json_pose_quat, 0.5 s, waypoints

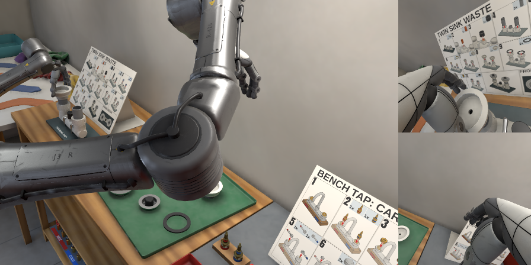R 668 -140 489, 0 0 -100, 100 0 0, 104, tips 9 -10 133, 25 112 135, 7 113 135, -11 113 131. L 405 747 176, 1 1 -100, -60 -80 -1, 96, tips 10 5 134, 25 -107 135, 7 -107 135, -11 -44 70. Base. Camera 239 -785 843, 42 75 -51, 88 -46 5
{"right": {"position": [0.668, -0.140, 0.489], "rotation": [0.000, -0.707, -0.707, 0.001], "gripper": 0.104, "thumb": [0.009, -0.010, 0.133], "index": [0.025, 0.112, 0.135], "middle": [0.007, 0.113, 0.135], "ring": [-0.011, 0.113, 0.131]}, "left": {"position": [0.405, 0.747, 0.176], "rotation": [0.006, -0.949, 0.316, -0.004], "gripper": 0.096, "thumb": [0.010, 0.005, 0.134], "index": [0.025, -0.107, 0.135], "middle": [0.007, -0.107, 0.135], "ring": [-0.011, -0.044, 0.070]}, "base": [0.000, 0.000, 0.000]}

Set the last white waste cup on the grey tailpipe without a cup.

{"right": {"position": [0.667, -0.140, 0.489]}, "left": {"position": [0.416, 0.741, 0.206], "rotation": [0.006, -0.948, 0.318, -0.004], "thumb": [0.009, 0.005, 0.134], "middle": [0.006, -0.107, 0.135], "ring": [-0.011, -0.044, 0.071]}}
